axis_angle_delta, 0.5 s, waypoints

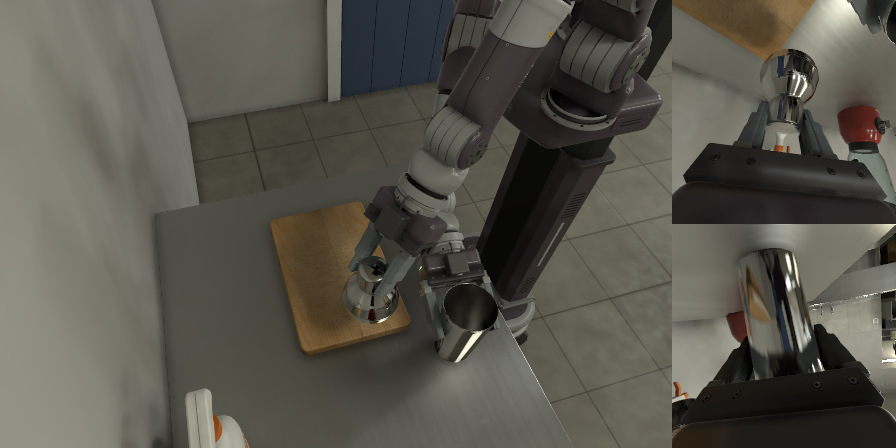R 362 459 90, 8 95 -31, -100 9 0, 80. L 509 401 221, 52 24 -82, -43 90 -1, 44. Camera 665 755 823, -17 -59 -79, -96 27 0

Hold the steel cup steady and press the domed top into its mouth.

right position: 0.0 0.0 0.0; rotation: -0.74 -0.65 -0.17 0.1; gripper: 7.1
left position: -11.4 4.0 2.6; rotation: 0.00 0.04 1.00 11.5; gripper: 3.4
